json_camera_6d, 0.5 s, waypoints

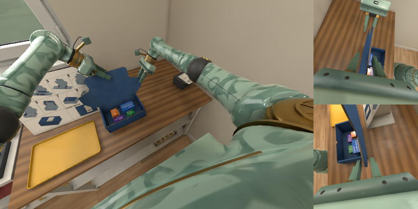R -107 -158 653, -53 72 45, -50 -69 52, 26. L -251 -150 527, 54 23 81, 49 69 -53, 36. Base. Camera 1406, 0 -60 -80
{"right": {"position": [-0.107, -0.158, 0.653], "rotation": [-0.689, -0.049, -0.723, -0.497, -0.694, 0.520], "gripper": 0.026}, "left": {"position": [-0.251, -0.150, 0.527], "rotation": [0.684, -0.683, -0.257, 0.493, 0.692, -0.528], "gripper": 0.036}, "base": [0.000, 0.000, 0.000]}

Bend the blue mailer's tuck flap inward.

{"right": {"position": [-0.107, -0.158, 0.653], "rotation": [-0.689, -0.049, -0.723, -0.497, -0.695, 0.520], "gripper": 0.000}, "left": {"position": [-0.251, -0.151, 0.527], "rotation": [0.683, -0.683, -0.258, 0.498, 0.694, -0.520], "gripper": 0.000}, "base": [0.000, 0.000, 0.000]}
